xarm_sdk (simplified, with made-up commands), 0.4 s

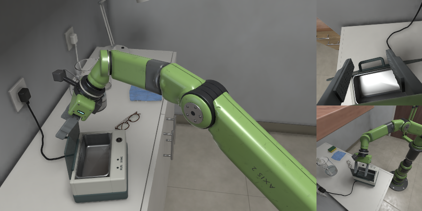R 668 90 216, 42 45 -79, 73 -68 0, 66. Camera 97 335 725, 53 -58 -61, -74 -67 0
arm.set_servo_cartesian([667.7, 89.5, 216.1, 179.9, -38.2, 47.0])
arm.set_gripper_position(541)

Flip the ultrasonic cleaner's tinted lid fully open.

arm.set_servo_cartesian([653.1, 74.0, 223.4, 180.4, -42.4, 46.7])
